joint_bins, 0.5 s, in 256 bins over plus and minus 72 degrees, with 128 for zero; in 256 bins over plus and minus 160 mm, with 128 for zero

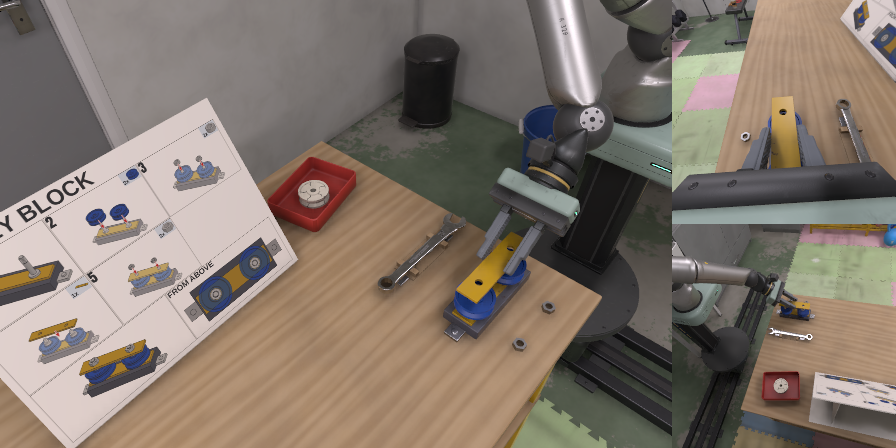R joints 46 47 64 125 -137 43 -66, 626 37 92, 81 1 -59, 1 -100 0, 33. Torso joints 467. Camera 1095 220 662, -46 -52 -72, -70 71 -6

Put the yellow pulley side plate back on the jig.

127 130 127 128 126 129 129 55 128
